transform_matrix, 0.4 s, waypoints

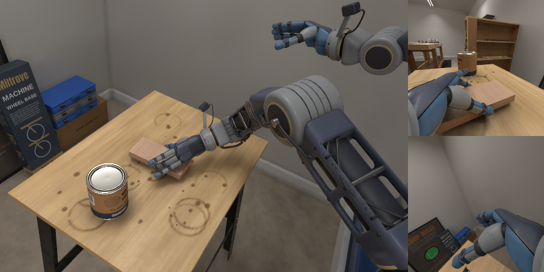R 620 -247 376, 88 34 -34, 37 -93 2, 81, tips 13 -10 103, 18 89 104, 3 90 105, -11 90 102. L 796 -85 32, 79 13 -59, 5 -99 -14, 79, tips 14 -12 107, 22 -120 83, -3 -89 106, -15 -122 82. Camera 489 411 614, 28 -70 -65, -87 -48 14
right matrix: 0.313 0.366 0.876 0.620 0.142 -0.930 0.338 -0.247 0.939 0.019 -0.344 0.376; gripper: 0.081; thumb: 0.013 -0.010 0.103; index: 0.018 0.089 0.104; middle: 0.003 0.090 0.105; ring: -0.011 0.090 0.102
left matrix: 0.605 0.053 0.794 0.796 -0.081 -0.988 0.128 -0.085 0.792 -0.142 -0.594 0.032; gripper: 0.079; thumb: 0.014 -0.012 0.107; index: 0.022 -0.120 0.083; middle: -0.003 -0.089 0.106; ring: -0.015 -0.122 0.082

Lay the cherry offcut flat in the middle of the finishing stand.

right matrix: 0.313 0.366 0.877 0.620 0.142 -0.930 0.338 -0.247 0.939 0.019 -0.343 0.376
left matrix: 0.604 0.054 0.796 0.796 -0.087 -0.987 0.133 -0.085 0.793 -0.149 -0.591 0.019; gripper: 0.064; thumb: 0.013 -0.025 0.107; index: 0.023 -0.121 0.082; middle: -0.001 -0.075 0.107; ring: -0.015 -0.121 0.082
